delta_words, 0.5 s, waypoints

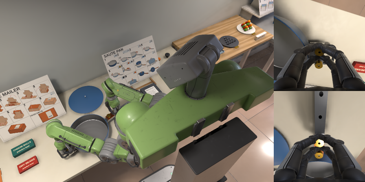R -189 1151 790, 0 100 0, 71 0 -71, 0, tips 19 -5 147, 18 2 146, -18 4 146, -18 -2 146. L -440 1155 522, -1 100 0, -73 0 -69, 0, tips 19 1 146, 18 -5 147, -18 -2 146, -18 5 147. Base. Camera 2041, -3 77 64, 100 3 0

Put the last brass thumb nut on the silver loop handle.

R down 1 away 2 cw 67t500513493i500484492m500482491r500515492 L down 1 away 1 cw 63t499490495i500518491m500515492r500481490 B500500500
